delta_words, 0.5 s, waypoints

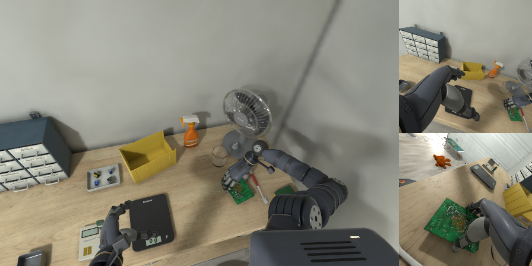R 213 966 524, 2 100 -7, -88 -1 -48, 96, tips 15 -9 124, 21 102 125, 4 103 125, -13 102 121, -28 97 106. L -139 621 229, 51 67 54, 73 0 -69, 96, tips 15 12 123, 21 -106 124, 3 -106 126, -12 -107 121, -28 -103 103. Camera 1006, 3 75 66, 100 -4 0

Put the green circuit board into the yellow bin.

R right 0 close 7t500506502i500497501m500498500r500499500 L right 0t500500500i500500500m500500500r500500500l500499499
